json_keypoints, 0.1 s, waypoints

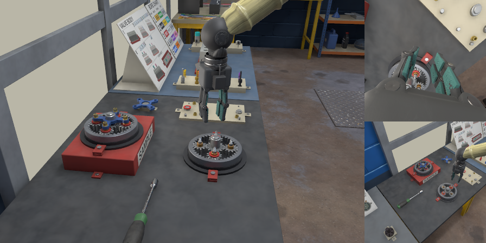R 682 -357 78, 1 1 -100, -82 -58 -1, 40. Base. Camera 456 475 509, 32 -82 -47, -93 -36 0
{"arm": {"points": [680.8, -358.5, 198.4, 706.7, -340.2, 78.8, 657.6, -374.7, 78.0]}, "base": [0.0, 0.0, 0.000]}

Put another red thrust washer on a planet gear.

{"arm": {"points": [730.0, -456.5, 178.4, 749.3, -432.5, 58.6, 713.1, -480.4, 58.2]}, "base": [0.3, 0.0, 0.000]}
